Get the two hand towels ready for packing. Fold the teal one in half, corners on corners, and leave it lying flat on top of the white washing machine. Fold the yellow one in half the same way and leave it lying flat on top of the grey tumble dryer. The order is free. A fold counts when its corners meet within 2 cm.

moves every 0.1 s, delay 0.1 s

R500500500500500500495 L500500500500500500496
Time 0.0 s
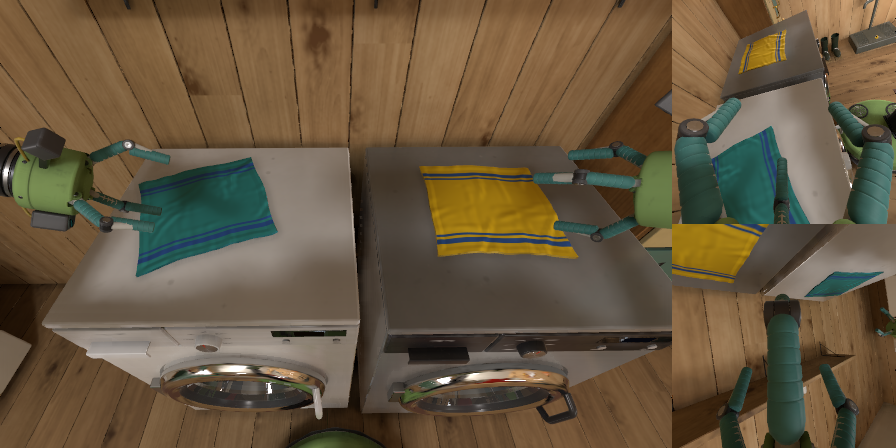C549 R574571330444553564445533424102e616593248 L437578330587546516522492403102e377575256

R493506502500499499500 L498509501500499501500
R482516505501496496489 L495522504500498503489
R469527509502493493500 L490536508500496505500
R459534513503491491491 L486544512500495507491
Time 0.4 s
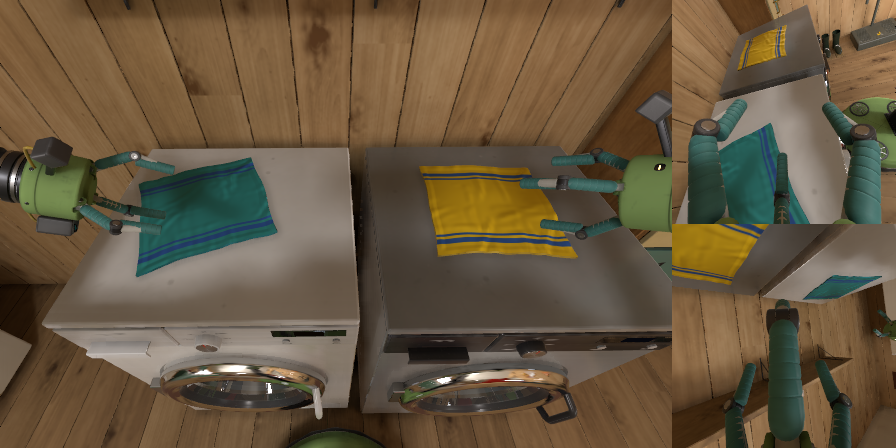C549 R571574331444554563448535422091e616593249 L436583331586548517523493403091e377575255

R452536515504490490500 L484545514499494508500
R448535516504490489491e490507522 L484542516499494509492
R447532516504490489500e485508530 L483536517500493509500
R446529517504489489491e479511536 L483532518500493510491
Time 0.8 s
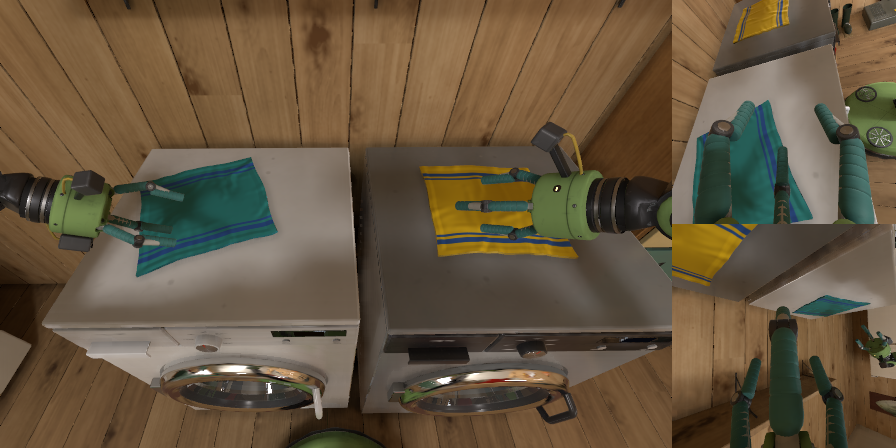C549 R553587336444559558463544419074e613595253 L431598336580556523531495405076e378578254

R444527517504488489500 L482528518500493510500
R443525517505488488491 L482524518500493510491
R443523518505488488500 L482520516500493509500
R443522518505489488491 L482517514500493509491
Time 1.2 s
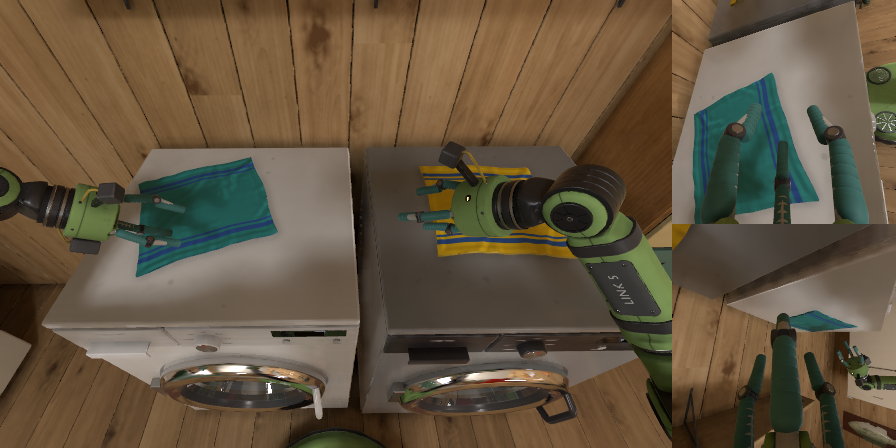C549 R533597342445564553482553417058e605599267 L424608342570565529539499408059e379579256

R442521518504488488500 L482515512499493510500
R441520518504488488491 L481513510499493510491
R442519518504488487500e452501536 L481511508500493510500
R442519518505488487494 L481510505500493510491
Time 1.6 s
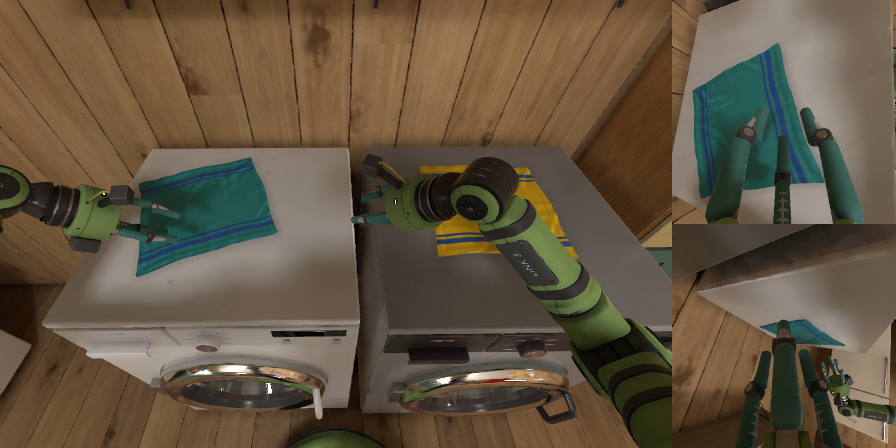C549 R512605349447570548503558419042e590601282 L418614347559573534547503412043e380579258

R441519518505488488500 L482510501500493510500
R442519518505488488500 L482510498500493510500
R442520518504488488500 L481510496500492510500
R443521518504488487500 L482511494499492511500
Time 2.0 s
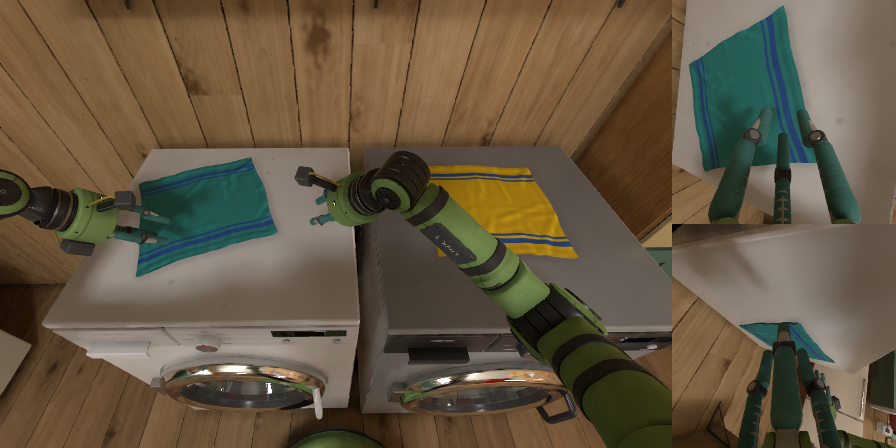C549 R491612356452575545524560424037e573600293 L411618347546580539554510416035e378577256

R444522518504488488500 L482513493499492511500
R446523517505489488500e446485513 L483515492500492511500
R452523515505490489500e448486508 L484515492500493510500
R458522513504491491500 L486515493500493509500
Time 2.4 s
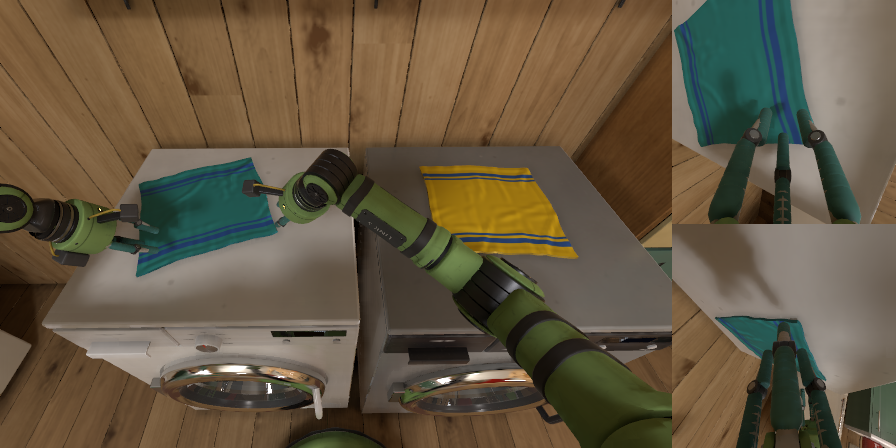C549 R471620362458580542544558432037e554594300 L404623345530585542560517422035e376573252

R467519511503492493500 L489514495499494508500
R475516509502494494500 L492513497500495507500
R484511506502496496500 L495509499500497505500
R492506503
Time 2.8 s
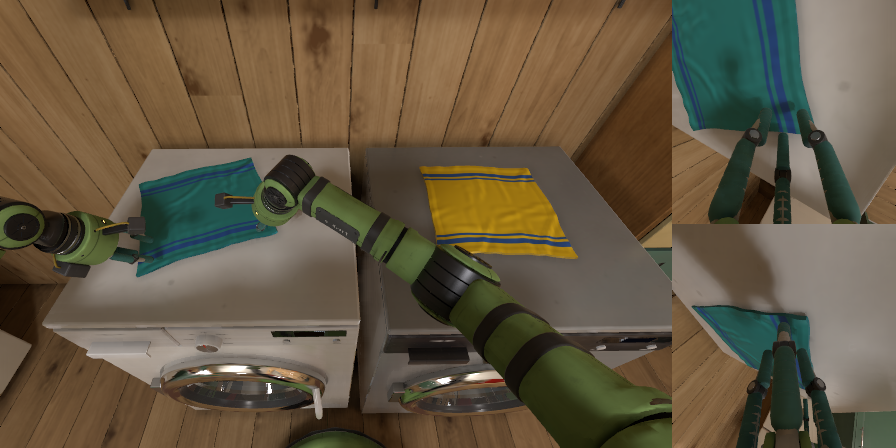C549 R459628366462583540556556439037e538589302 L400628343519588544564523427035e375572250

hold
R500500500 L501500500
hold
hold
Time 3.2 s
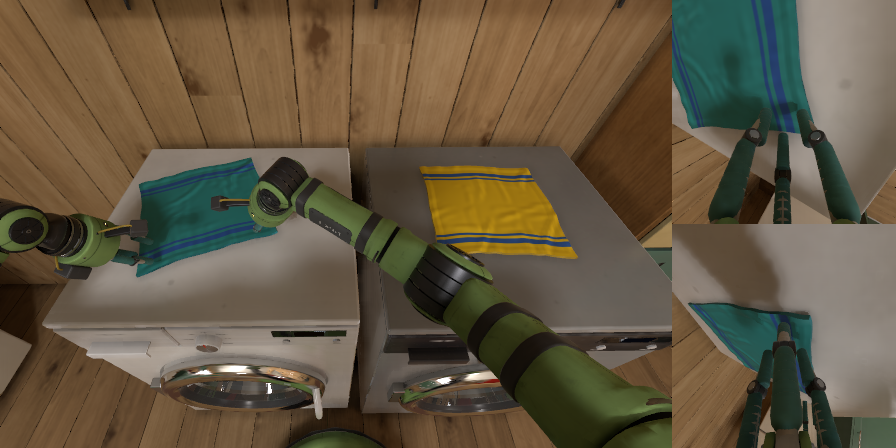C549 R457628366462583541557556440037e536588302 L400628343517588544564524427035e375572250

R499501500 L499502500
R499504500 L498504499
R499506500 L498506499
R499507500e501498502 L499507499
R500507500e502497503 L499507500
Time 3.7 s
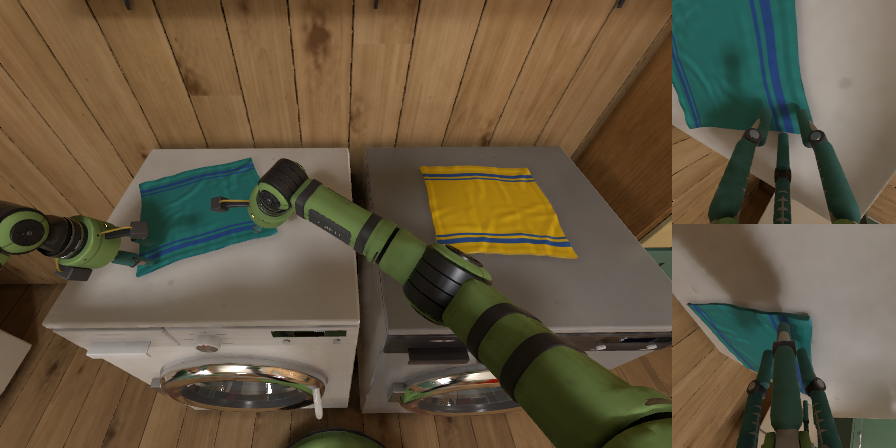C549 R457629366462583541557556440037e535588302 L400630343517588544564524427035e375572250

R500507500 L500507500
R500506500 L500506500
R500506500 L500507500
R500506500 L500507500
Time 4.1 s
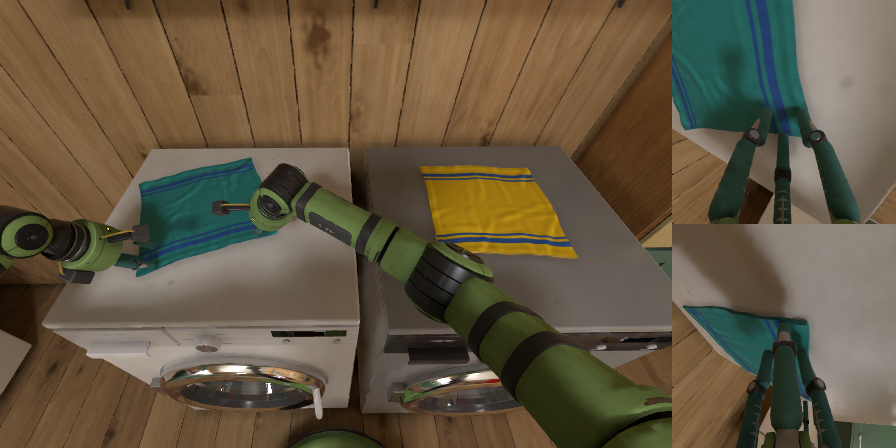C549 R457632366462583541557556440037e536587302 L400632343518588544564524427035e375573250

R500507500 L500507500
R500509500 L500507500
R500500500 L500500500
hold
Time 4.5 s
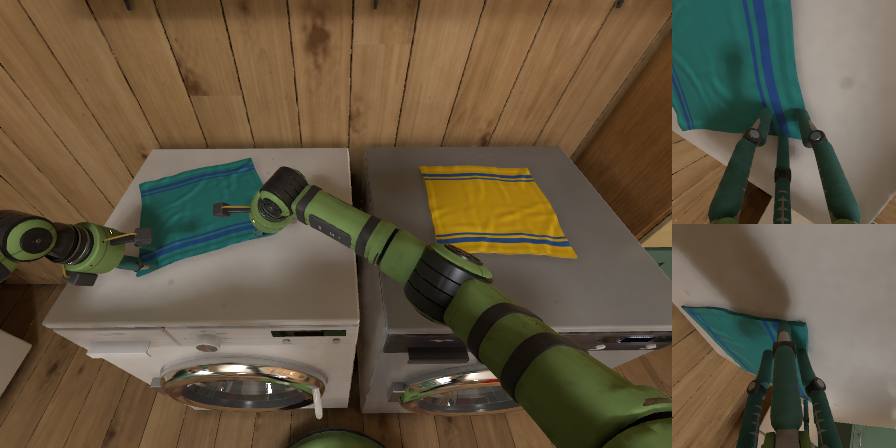C549 R457633366461582541557557440036e535588302 L399633343517588544564524427034e375574251

hold
R500501501
hold
hold
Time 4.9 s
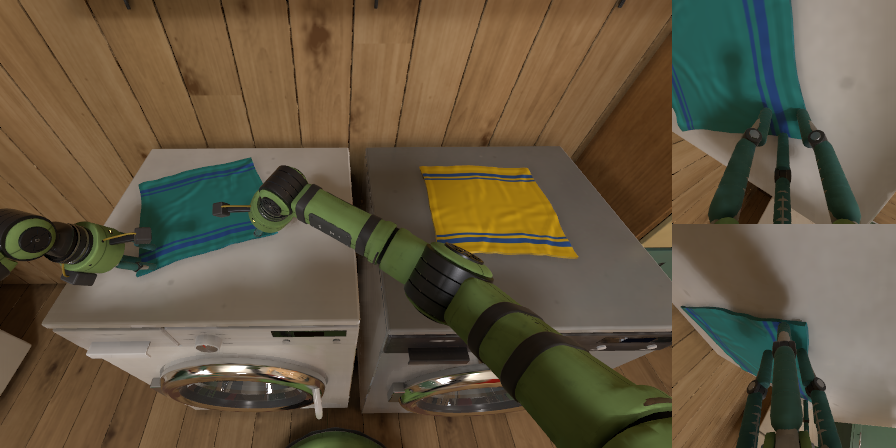C549 R457632366462583541557556440037e536588302 L400633343517588544564524427035e376574250

R500502500 L499502501
R500503500 L500503501
R500504500 L500503500
L500503500
hold
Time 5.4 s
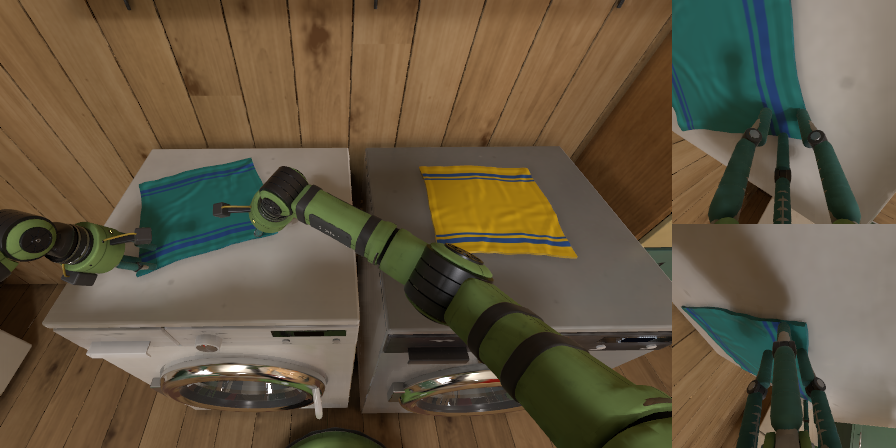C549 R457633366461583541557556440036e536588302 L400633343517588544564524427035e375574250

hold
R499505499 L500505500
R498507498499500500492 L501506500499500500490
R498508497 L502507499499500500490
R497508497499500500484 L502508499499500500490
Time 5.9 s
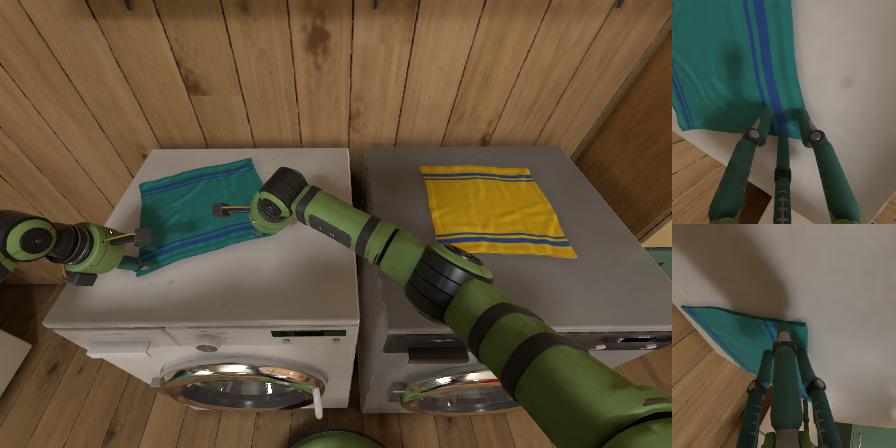C549 R457633366461582541557557440036e536588302 L400633343517588544564524427034e375574250

R497508497 L501507500500500500492
R497508498499500500490 L502508500499500500490
R497508498 L501507501499500500492
R498507499 L501507501
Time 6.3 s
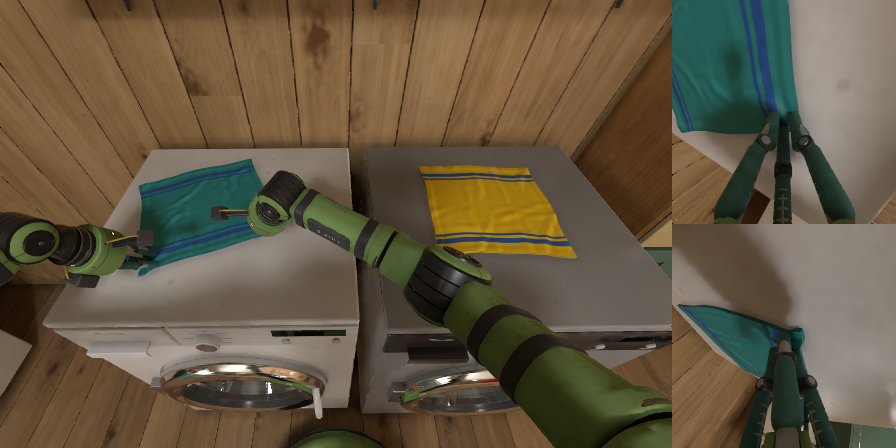C549 R455634365461582541556557440010e535589302 L400634343517588544564524427011e375575251

hold
R498507499499500499495 L500506501500500500495
R499507500499500499495 L500506501499500500495
hold
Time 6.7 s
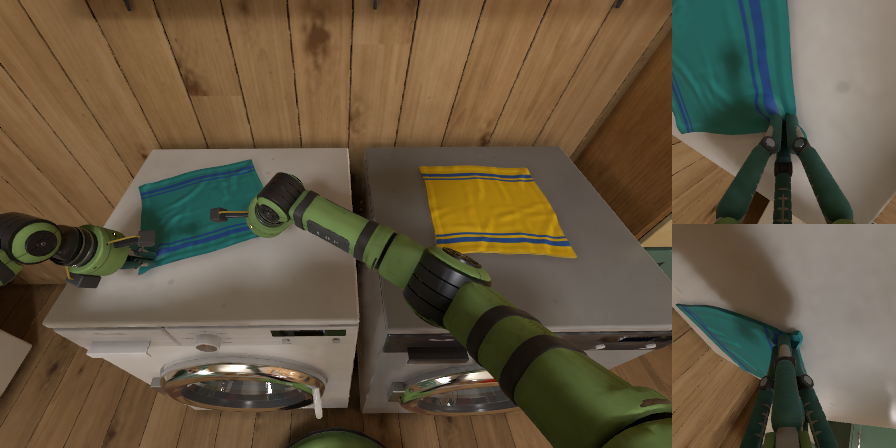C549 R455634364461582541556557440006e535589302 L401635343517588544564524427006e375575251

hold
hold
R499506501499500500490
hold
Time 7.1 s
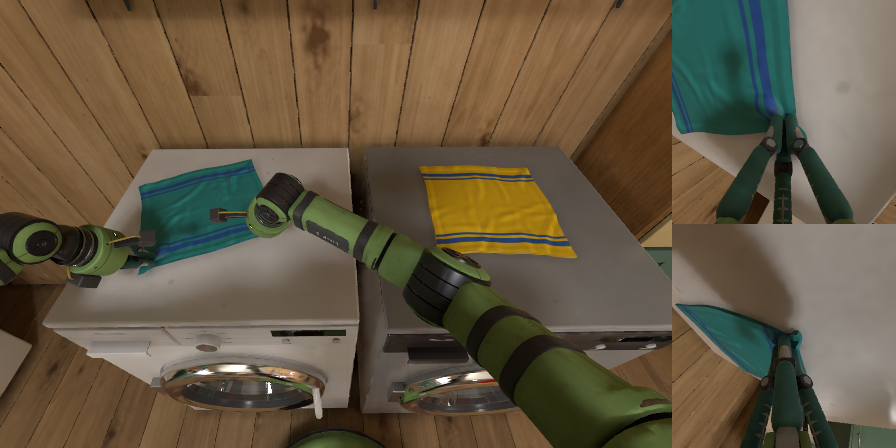C549 R455634364461582541557557440006e535589302 L401635343517588544564524427006e376575251

hold
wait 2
R503494492 L503493492500500500500
R506481483 L506480484
R510465474500501500500 L510464475501500499500
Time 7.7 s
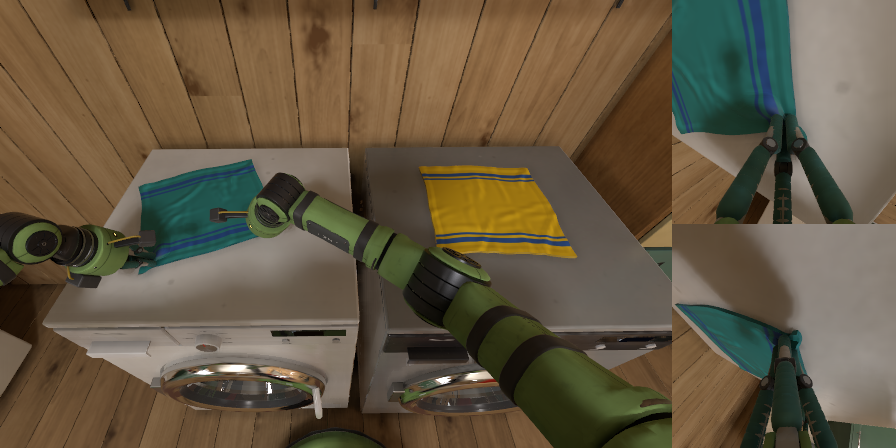C549 R456633362461583540556556440005e539590301 L402633341517588544564524427006e375571248

R513453468501501501500 L513453470502501499500
R515449465502502501500e522500503 L515450467503502498500
R514450464502502501500 L515450468503503498500
R513452465502502501500 L514452469503502497500
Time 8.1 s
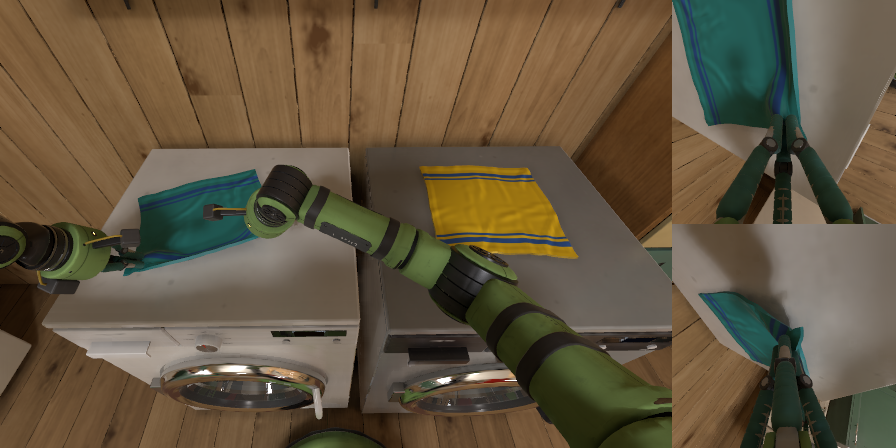C549 R460619353460582542555558440005e545590303 L405619332518587546564526427006e371553242

R513452466502502502500 L513452470504502497500
R514452466503502502500 L513452470505502497500
R514451466503502502500e510479511 L513452470505503497500
R513450468504502502500e513464517 L512451472506503497500
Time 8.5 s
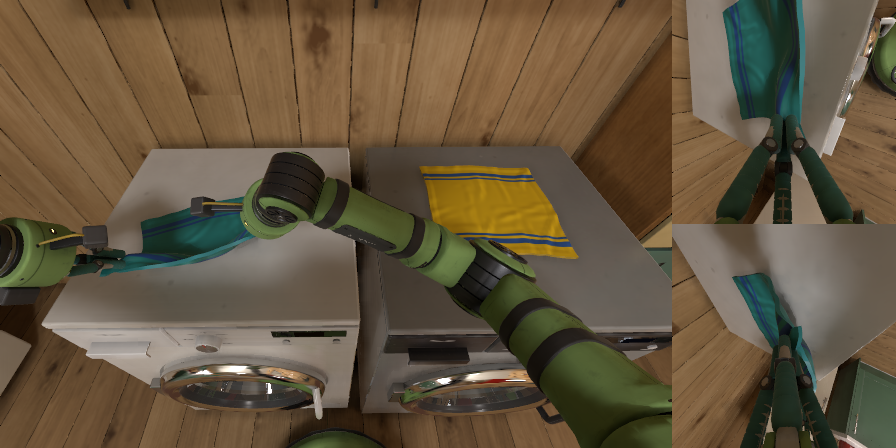C549 R465602340460579546552561440005e550588304 L410602321522584550562527427006e376525232

R512449471504503503500e515451520 L510450475506503497500
R510448476504503503500e512448518 L508448480507502496500
R508446480504502504500e508449514 L507447484508502496500
R506445486505501504500e505450510 L504446490509502495500
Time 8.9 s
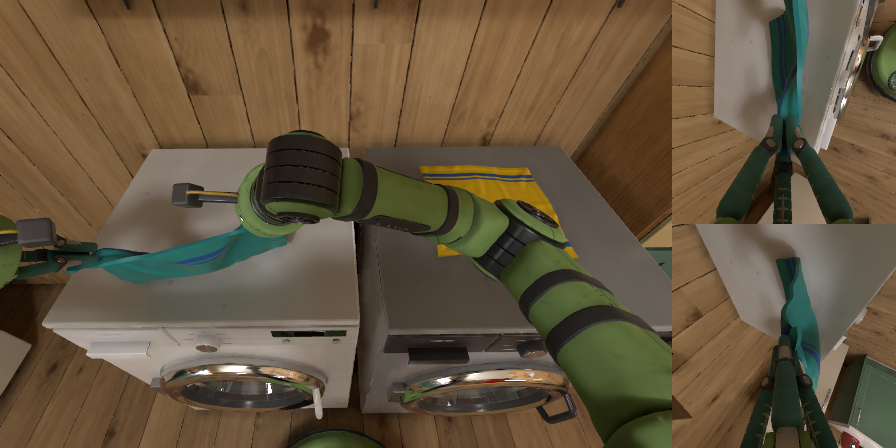C549 R469584329458575551548566442005e555573310 L414584311526579556561531427006e383517215

R503446492505501504500e503453507 L502447496509502495500
R500451501505501504500e501461504 L499451504509502495500
R497461509504501504500 L496460511508502496500
R495483517 L494482518
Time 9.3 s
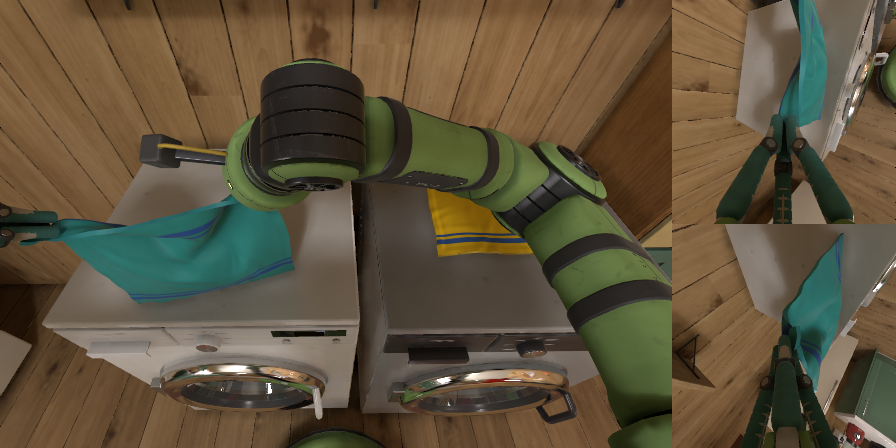C549 R471563326455569557543572446005e556554313 L415563309532570564562536430006e385522204

R493505522 L493504522
R493521523 L493521524500500500500
R493526523 L493526524499499501500
R493525524 L492525524498499501500
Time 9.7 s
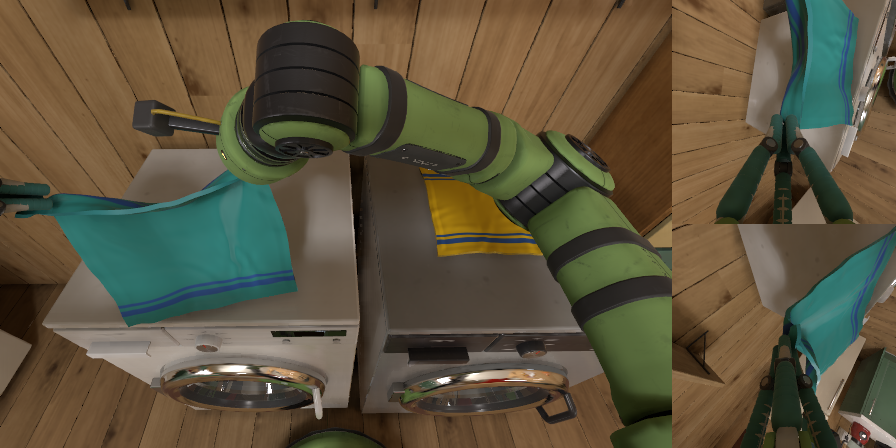C549 R469563332454568558542574447005e556556313 L413563316533568566562537431006e382524209

R492523527 L491522526497500501500
R490519532 L490518532497500502500
R488515536500500500500 L488515537496500502500
R487512539 L488512540496500503500
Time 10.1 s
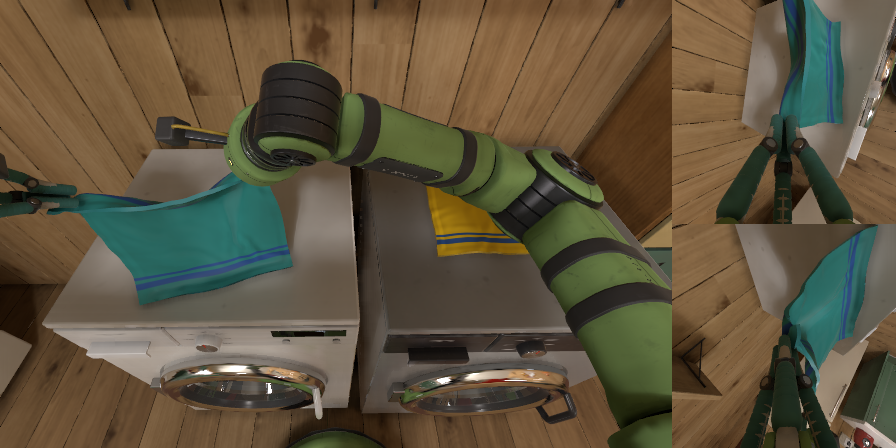C549 R466571342454567558542574447005e556560313 L410571326532570563561535429006e377526221

R487510539500500499500 L488510539496500503500e485548548
R489508533 L490508533497500503500e486574548
R492506526 L489507526497499501500e495588546
R493506520 L491506521498499501500e504575542
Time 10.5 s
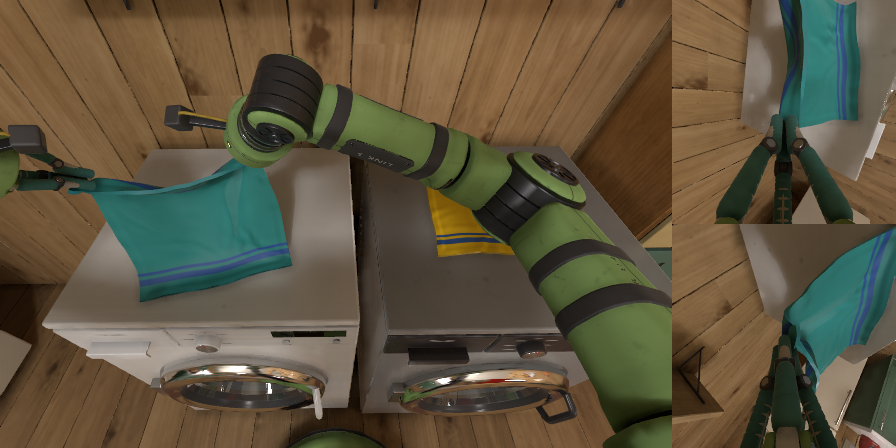C549 R461576356455568557542573446005e552561312 L406575339530575559560533427006e371542238

R494505519 L493506520498499501500
R494506520500500500500 L495506521498500502500
R492512527 L493511529496500503500
R488518536499500500500 L489517537495500503500
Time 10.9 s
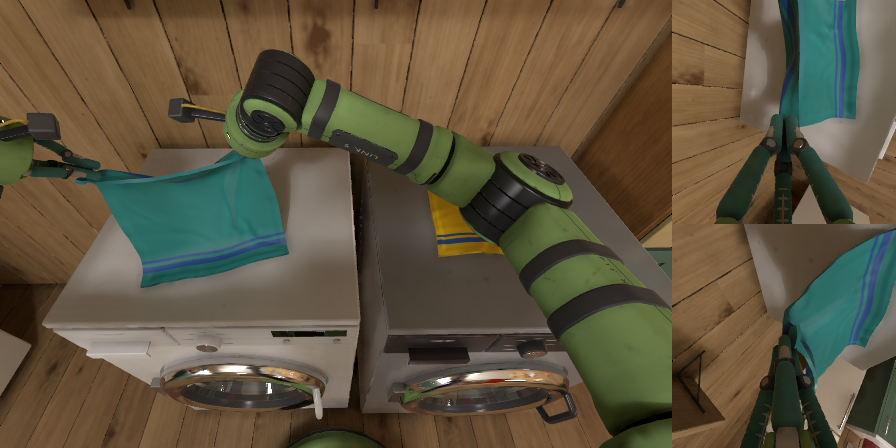C549 R459578363455568557543573447005e549561313 L403578347529577557560532427006e374564253

R486525541 L487525542495500503500
R486531542 L487531542495500503500
R488537536 L489538537495500503500
R490541530500500500500 L491541531496500503500
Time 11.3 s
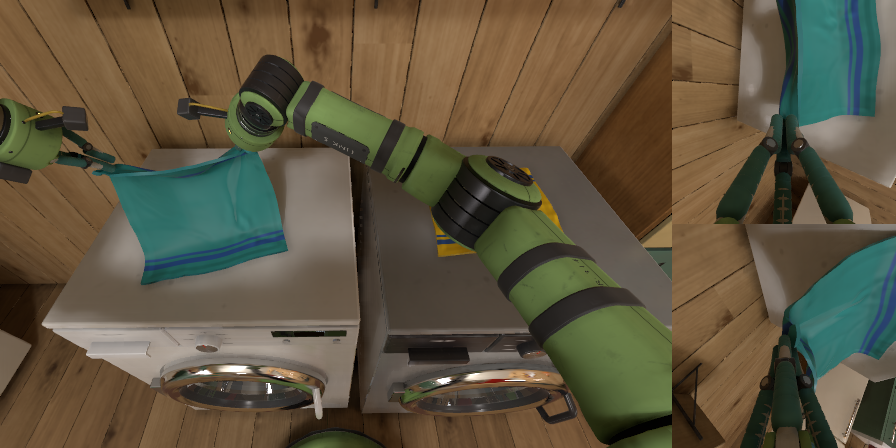C549 R454586377455569556543572445005e540561311 L398586361527581551559528424006e381570269

R493542522 L492542523497499503500
R495540516 L493540516
R496534510 L495534511
R498526506 L497527506500500501500
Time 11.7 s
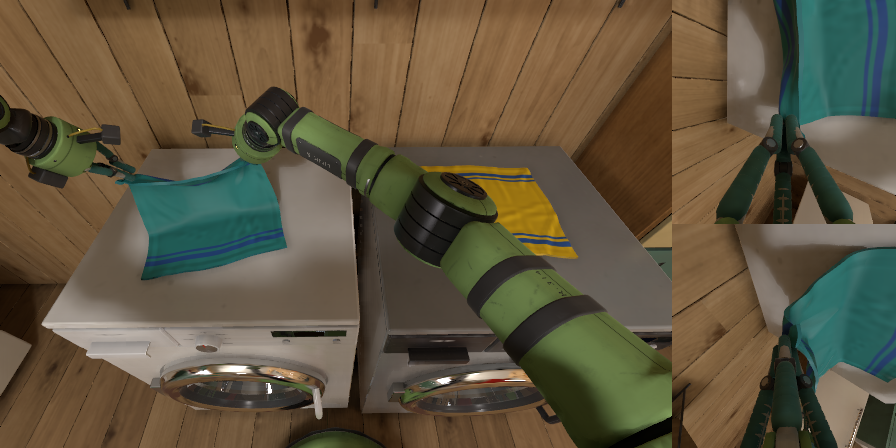C549 R451601386455570556543572445005e529565308 L396601370524585547559526423006e387574277

R499516503 L499515503
L499506501
L500501500
hold
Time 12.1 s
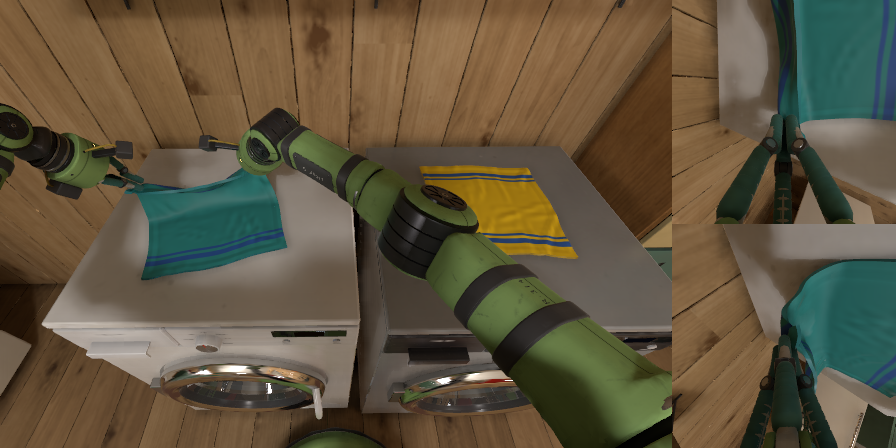C549 R451608388455569556543572446005e525567306 L395608372524585547558526423006e388576278

hold
R504502490499501499500 L502506491
R508505480498501498500 L505512482499501500500
R514511468495501495500e531517507 L508519470498501501500
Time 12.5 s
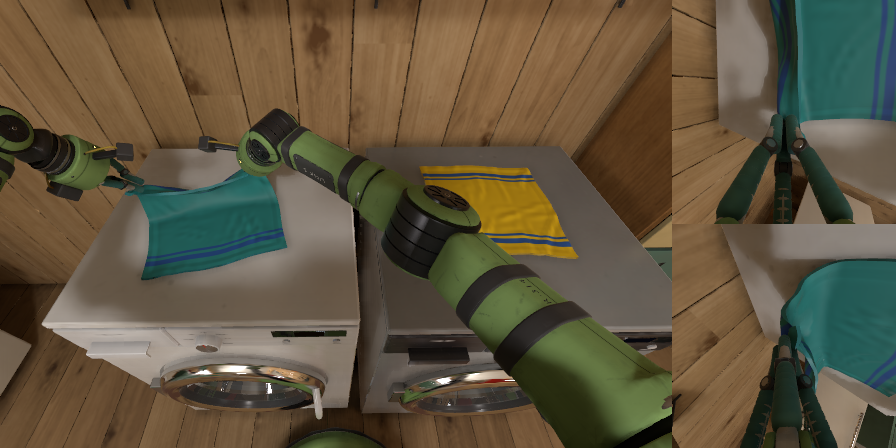C549 R451608386456570556543571445005e526567306 L395609371524585547558526423006e388576277

R516515463492501494500 L511521465497502501500
R517519460490502493500 L511524461497502501500
R516521461489502492500 L511525461497502501500
R515523462490502493500 L510524463497502501500e487499468
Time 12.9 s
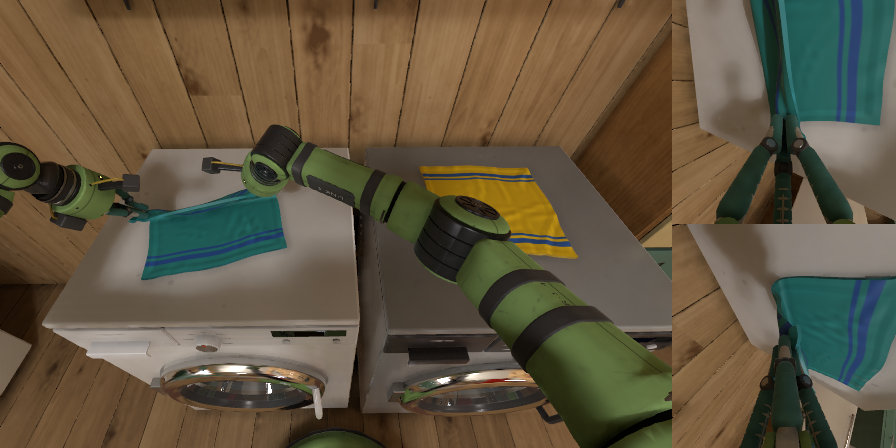C549 R457615372463579549547561437005e539574309 L399618357523587544556525421006e381579262

R515522465492501494500 L510523465497502501500e489497471
R514520469494501496500 L508519468
R512516473 L507517472
R510513479 L505513478
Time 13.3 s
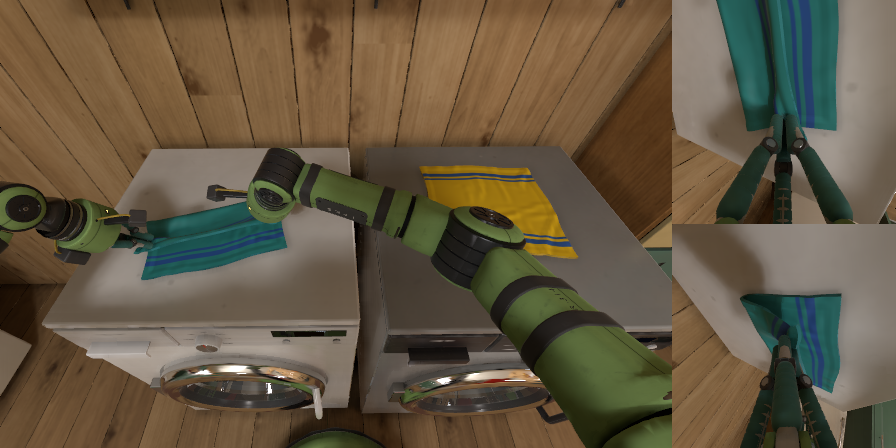C549 R461621361468584543550554432005e543577308 L403625346523588542555524420006e378577254

R508510484499500499540 L504510484499500500540
R505506491500500499540 L501505491499500501540
R503503497500500499540 L499502497500500501540
R500501499500500499528 L500501499500500500527
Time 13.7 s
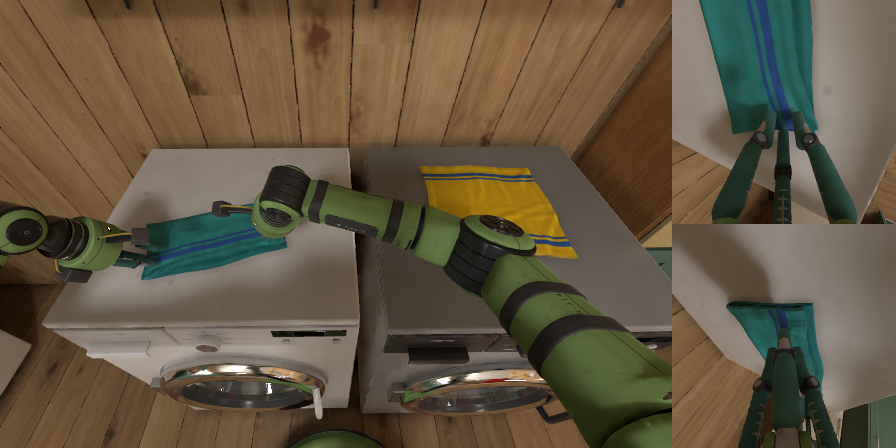C549 R464624356468584543550553432034e548580308 L404628340522588541555524420035e375574249

hold
L500500500
hold
hold
hold
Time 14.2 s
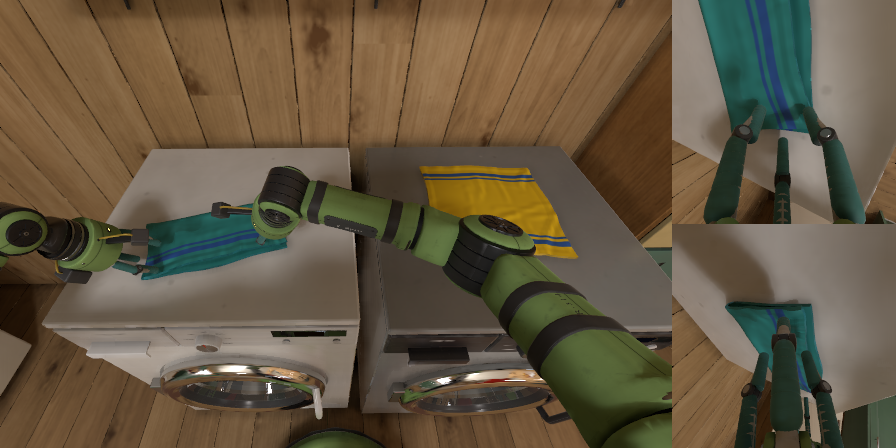C549 R464624355469585543550553432050e548580307 L404628340523588541555523420050e375574249

R510489500500501500500 L510489501500501500500
R522479500500502500497 L521478502500502500497
R538470500500503500500 L537469503501503500500
R548471499499503500500 L548469504501503499497
R555474499499503500500 L556474505501503499500
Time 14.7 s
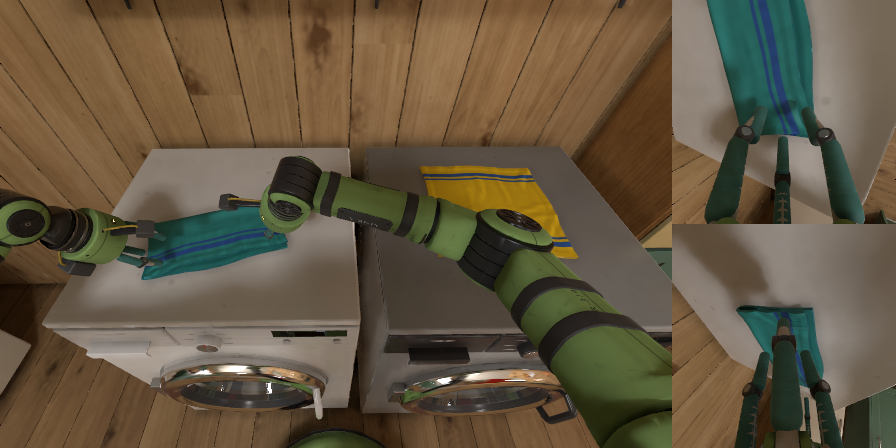C549 R471618355470585544549553431047e554578309 L411622341524588541553524419047e376574251

R558480498499503500500 L558479505501503499500
R560485499499503500500 L560484505501503499500
R562489498499503500497e552498485 L561487505501504499497
R563492498499503500500 L562490506
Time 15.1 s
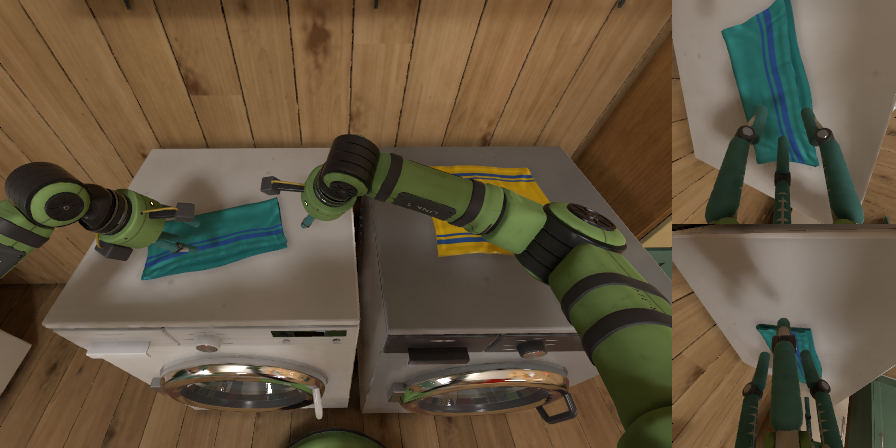C549 R491610355471585544546553429047e572575307 L431614342526587541550524417045e381581261

R563495498499504499500 L562492506501504500500
R563498499499504499500 L562495505501503499500
R563500498499503499497 L562497505501504499497
R563501498499503500500 L562499505501503499500
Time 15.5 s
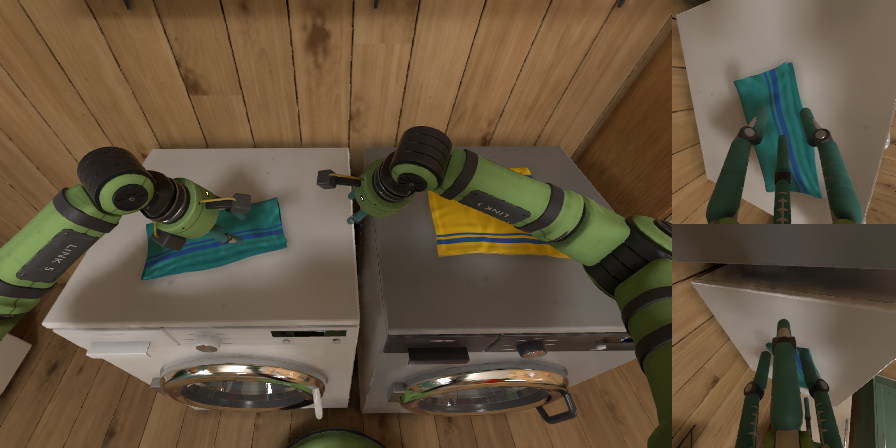C549 R513608354474585545543552426044e591574300 L454611345528587541547525415042e392588275

R563502498499503500500 L562500505501503499500
R562504498499504500500 L562501505501503499500
R562505498 L561503505501504499497
R562506498500503499500 L561504505501504499500e547508523
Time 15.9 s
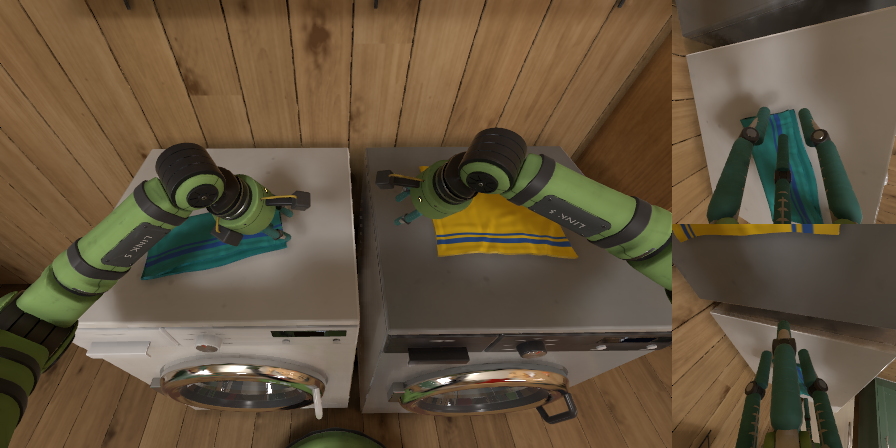C549 R536608354475586545540552424041e607572287 L476610346531586541544525414039e407592287

R563507498500503500496 L561505505501503499500e548507520
R562508498499504500500 L562506505501503499500e549505517
R562509498499504500500 L561507505502503499500
R561510498 L561509505501504499500
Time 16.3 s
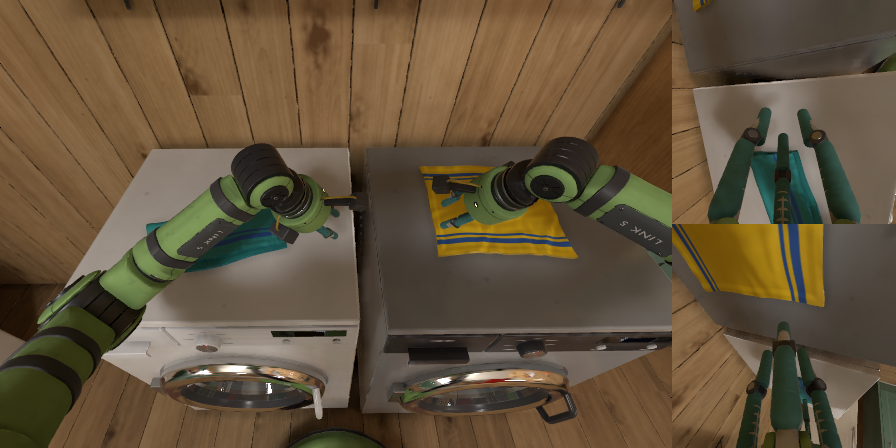C549 R559611353477586546537551423037e618568274 L499612349533586540540526412036e425594295

R562512498500503499500 L560510505501503499497
R561513499500504499500 L561511505501503499500
R561514498500504500500 L560513505502503499500
R560515498500504500500 L560514505502504499500
